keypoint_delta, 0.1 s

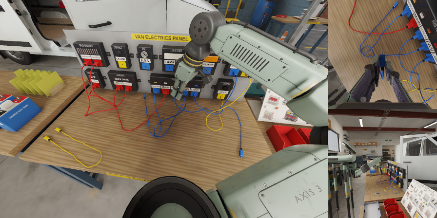R 59 314 397, -21 97 15, 59 1 81, 13. Base. Head 8 46. Camera 530, 0 72 69, 100 0 0

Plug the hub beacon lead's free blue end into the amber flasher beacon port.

R533490509518500530513499500 B500500500
